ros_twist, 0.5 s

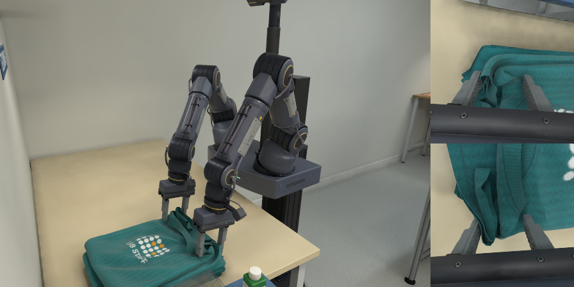R 501 134 76, 14 0 -99, 99 1 14, 60. L 499 345 77, 14 1 -99, 99 1 14, 60. Base. Camera 899 935 625, -54 -78 -32, -82 57 1

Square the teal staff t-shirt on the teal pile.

right_twist: {linear: {x: 0.006, y: 0.015, z: 0.004}, angular: {x: 0.00, y: 0.38, z: 0.00}}
right_gripper: {position: 0.089}
left_twist: {linear: {x: 0.006, y: -0.019, z: 0.004}, angular: {x: -0.01, y: 0.39, z: 0.00}}
left_gripper: {position: 0.092}
cmd_vel: {linear: {x: 0.000, y: 0.000}, angular: {z: 0.000}}
